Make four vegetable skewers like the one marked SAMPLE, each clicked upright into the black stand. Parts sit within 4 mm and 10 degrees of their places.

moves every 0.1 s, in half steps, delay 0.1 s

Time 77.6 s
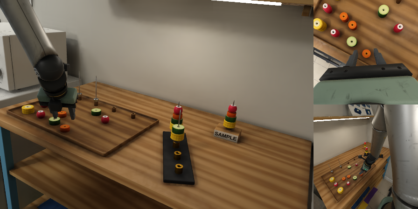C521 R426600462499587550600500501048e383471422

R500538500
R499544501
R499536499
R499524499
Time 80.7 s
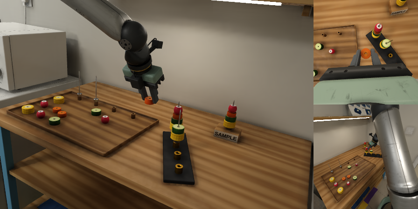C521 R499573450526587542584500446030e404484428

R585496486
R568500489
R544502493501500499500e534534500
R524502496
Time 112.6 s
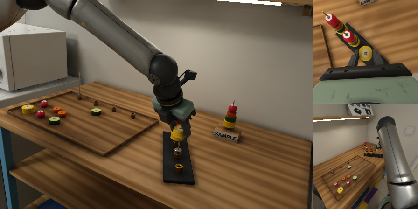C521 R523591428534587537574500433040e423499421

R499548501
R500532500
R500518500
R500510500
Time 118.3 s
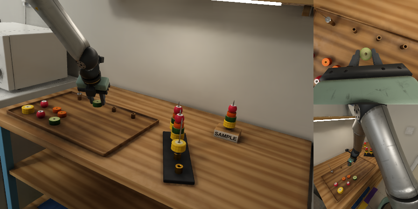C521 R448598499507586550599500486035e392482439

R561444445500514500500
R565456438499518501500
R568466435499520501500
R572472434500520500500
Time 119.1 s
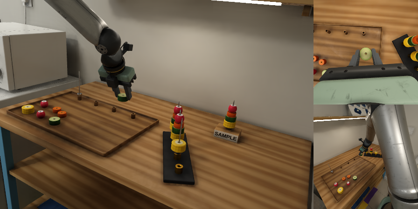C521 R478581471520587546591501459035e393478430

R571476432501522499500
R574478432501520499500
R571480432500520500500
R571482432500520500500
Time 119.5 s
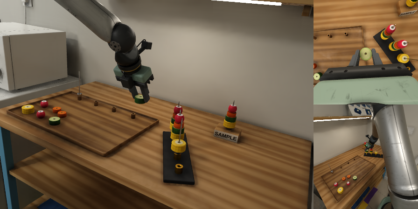C521 R493576456527587542584500445035e398480427

R572484431499518499500
R572488431500516500500
R574492432500512500500
R571494432501508499500
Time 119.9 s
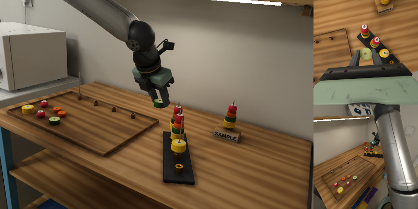C521 R509572441532587538576500435035e406485425

R561498442
R548500452
R533502470499500499500
R517502483
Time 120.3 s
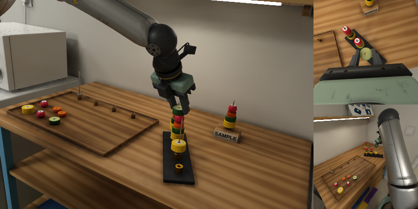C521 R522572429533587537574500433035e417492421

hold
R501500499
hold
hold
R503506500
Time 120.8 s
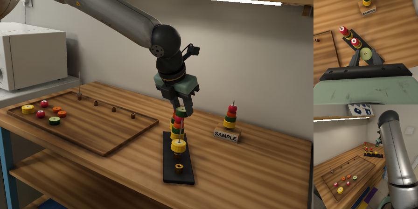C521 R523572428534587537574500433035e418493420

R503514500
R501522501
R500526500
R500534500e510514507
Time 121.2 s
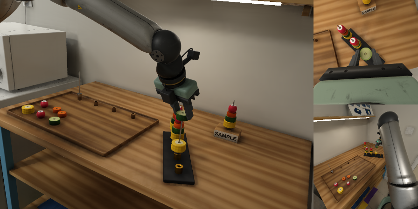C521 R523576428534587537574500433035e419494420

R500538500
R500540503
R500540500
R500542500
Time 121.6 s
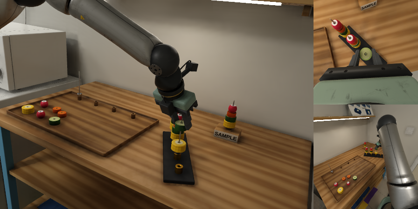C521 R524584428534587537574500433035e422497421

R500540500
R500534500
R500530500
R500520500
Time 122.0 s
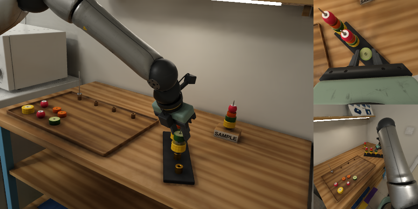C521 R524593428534587537574500433035e424500421

R500510500
hold
hold
R500502500500500500518
hold
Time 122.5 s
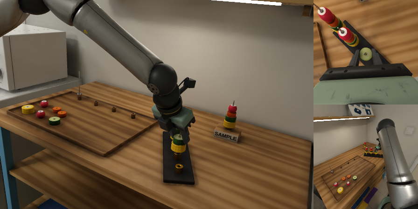C521 R524595428534587537574500433035e425502421

hold
hold
R497498497
R489494489
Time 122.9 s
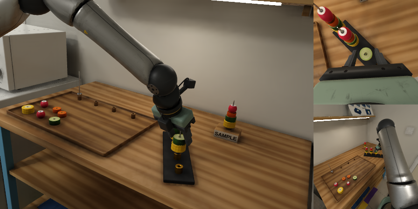C521 R524595428534587537574500433053e425502421

R475486477
R455480474
R435480483500498500500
R418482508499492501500
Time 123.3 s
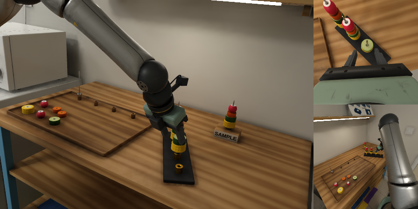C521 R518592424534586537574500433053e421496419

R409488537499486501500
R411496561501482501500
R419500572501480501500
R424502576499478501500
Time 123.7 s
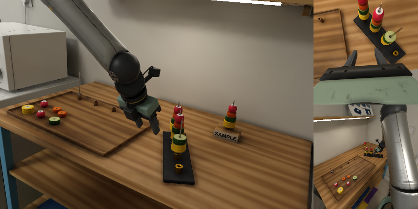C521 R497590432530586541581500441053e409485419

R424504579499476501500
R421504576500476500500
R419504575501476501500
R418502571501476501500
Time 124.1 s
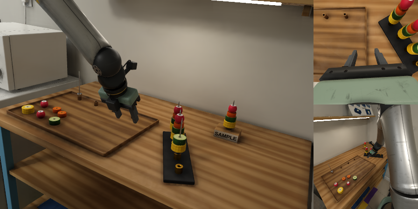C521 R479590449522587545590500457053e400479421

R416502569500474500500
R412504565500474500500
R411504561499476501495
R408502558499476501500
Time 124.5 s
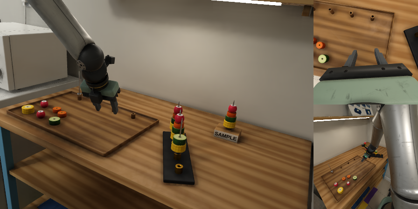C521 R460591464513587548597500475053e393475423

R408504555501476501500
R405504552501476501500
R405504552500478500500
R404504551500482500500
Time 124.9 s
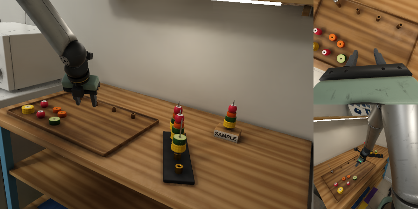C521 R440592477504587550600500493048e385472423

R405504549500486500500
R415508548500492500500
R428514544
R450524530
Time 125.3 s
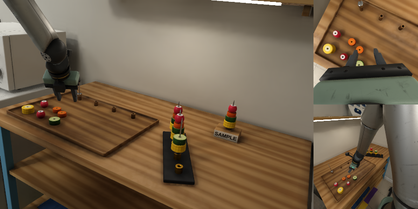C521 R420593488500587550600499501048e378470424

R472530517
R490526507
R497518500
R500508500
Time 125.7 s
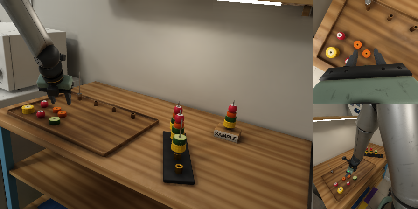C521 R414599491500587550600500501048e379472428

hold
R500500500
hold
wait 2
R500520500
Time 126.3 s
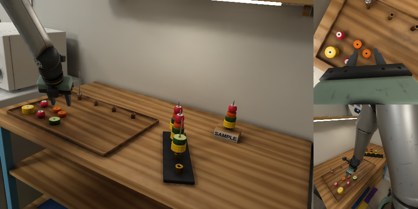C521 R414600491500587550600500501048e380472428

R500538500500498500500
R500544500
R500536500
R500526500
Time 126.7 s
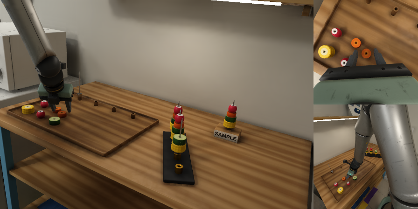C521 R414607491499587550600500502048e385475432

R500514500500500500460
R500506500500500500460
R500502500500500500460
R500502500500500500490
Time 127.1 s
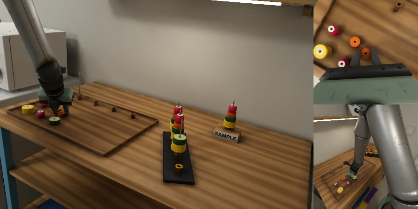C521 R414610491499587550600500502031e387478434

R500502500500500500490
R500502500500500500490
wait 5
R501486499
R504468499
R514450492
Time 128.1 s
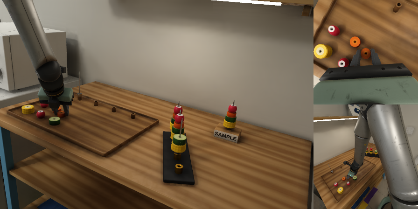C521 R415609491499587550600500502030e387477434

R531442483500502500500
R554444469499508501500
R572452459499514501500
R584462453500516500500
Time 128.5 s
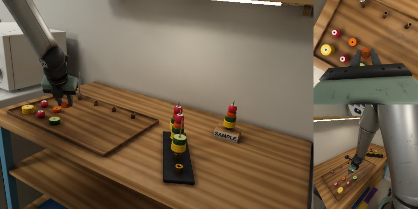C521 R421597487500587550600500500030e381472426

R586470451500518500500
R588474449500522500500
R588474449500522500500
R588474449500522500500
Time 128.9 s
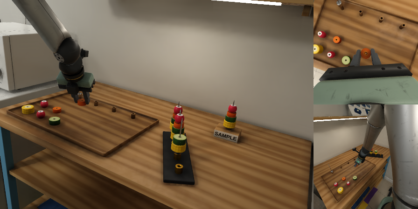C521 R440590476507587549599500485030e382471422

R588476449500524500500
R588476449501524499500
R586474451501524499500
R588474449499524499500
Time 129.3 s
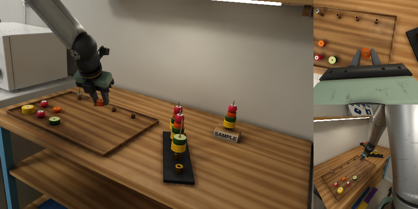C521 R460584464515587548595501468030e386472420

R588476449499524499500
R589476451500524500500
R589476451500524500500
R588478449499522499500
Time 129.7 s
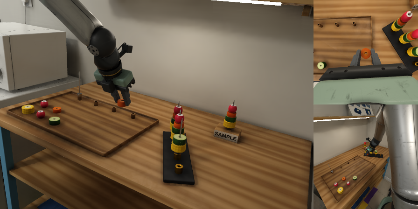C521 R479579453524587544587501451030e392475421

R588478449499520499500
R589482448501518499500
R589486448501516499500
R589490448500514500500
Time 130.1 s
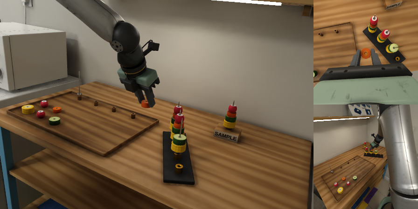C521 R499574442530587539579500438030e401480422

R586494451500508500500
R574498458
R558500465
R538502479
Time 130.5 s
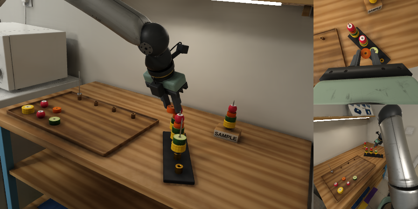C521 R516572432532587537574501433030e414490420

R523502489
hold
R501500499
hold
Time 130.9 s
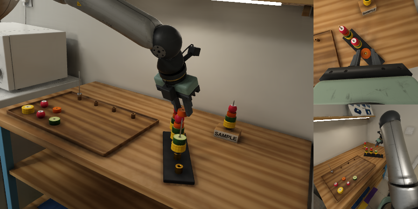C521 R523573428533587537575500433030e419493418

hold
R500506500
R500512500
R500522500
R500528500500502500500
R500534500
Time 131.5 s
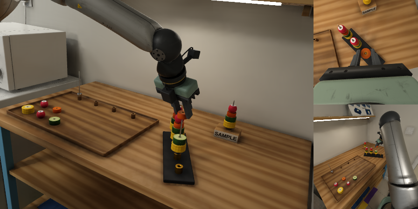C521 R523575428533587537575500433030e420494418

R500538500
R500542500
R500542500
R500536500
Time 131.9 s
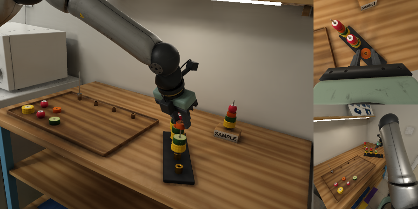C521 R523582428533587537574500433030e422497419

R500528500
R500518500
R500510500
hold
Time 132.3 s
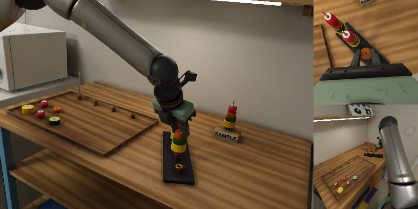C521 R523590428533587537574500433030e424499418

hold
R500502500500500500517
hold
R500500500
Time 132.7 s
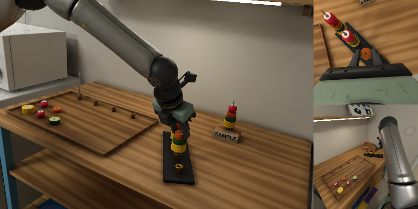C521 R523591428533587537574500433047e424499418

hold
R499498499
R489490491
R473482484e479474501
R451478490500498500500
